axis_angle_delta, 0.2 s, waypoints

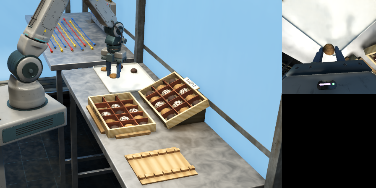R 508 4 933, 1 0 -100, 43 -90 0, 39. Base. Camera -678 -1529 1706, 61 68 -41, 76 -65 4

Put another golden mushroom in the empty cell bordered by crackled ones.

position: -4.1 -3.7 0.0; rotation: -0.34 0.94 -0.09 0.3; gripper: 3.7
base: 0.0 0.0 0.0
